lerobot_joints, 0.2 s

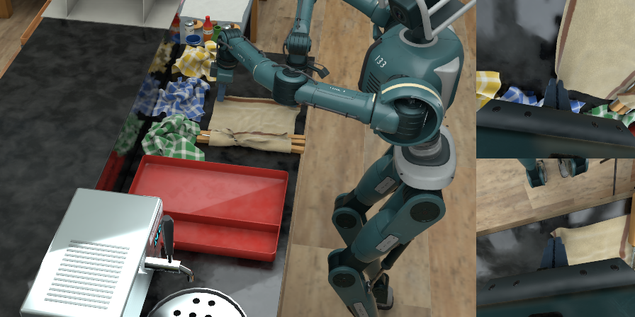R joints 106 29 -108 121 96 -73 90, 350 -71 26, 0 2 -100, 3 100 2, 2. L joints 93 -8 -98 46 90 -82 61, 577 -59 29, 14 3 -99, -12 99 1, 2. Torso joints 419. Base. Camera 272 1673 1359, 10 -73 -67, -99 -15 1
{"right_j1.pos": 105.5, "right_j2.pos": 29.3, "right_j3.pos": -108.2, "right_j4.pos": 120.8, "right_j5.pos": 96.4, "right_j6.pos": -73.1, "right_j7.pos": 90.2, "right_grip.pos": 2, "left_j1.pos": 92.5, "left_j2.pos": -8.4, "left_j3.pos": -98.1, "left_j4.pos": 45.9, "left_j5.pos": 89.9, "left_j6.pos": -82.2, "left_j7.pos": 61.3, "left_grip.pos": 2, "t1.pos": 419.1, "forward.pos": 0.0, "left.pos": 0.0, "turn_left.pos": 0.0}

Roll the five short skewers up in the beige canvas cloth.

{"right_j1.pos": 107.2, "right_j2.pos": 29.3, "right_j3.pos": -105.6, "right_j4.pos": 120.5, "right_j5.pos": 99.4, "right_j6.pos": -74.8, "right_j7.pos": 88.5, "right_grip.pos": 3, "left_j1.pos": 94.5, "left_j2.pos": -7.5, "left_j3.pos": -97.0, "left_j4.pos": 46.7, "left_j5.pos": 90.2, "left_j6.pos": -84.6, "left_j7.pos": 60.0, "left_grip.pos": 3, "t1.pos": 419.2, "forward.pos": 0.0, "left.pos": 0.0, "turn_left.pos": 0.0}
